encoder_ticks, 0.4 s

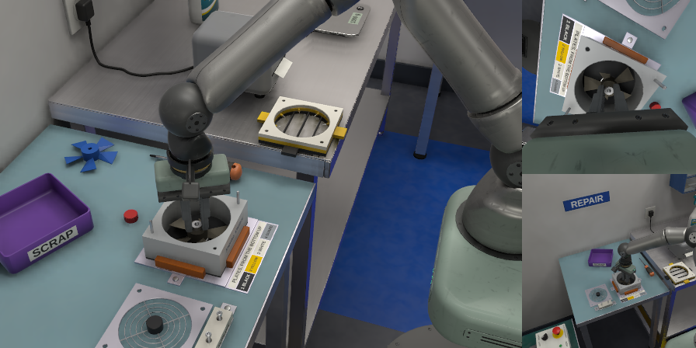R joints 7 38 44 96 -30 59 -72, 529 221 846, 0 0 -100, 87 49 0, 16. Torso joints 398. Base. Camera 191 894 1586, 24 -72 -65, -95 -32 0
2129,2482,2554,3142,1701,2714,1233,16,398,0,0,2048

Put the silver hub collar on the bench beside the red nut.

2137,2461,2567,3126,1721,2747,1219,0,398,0,0,2048
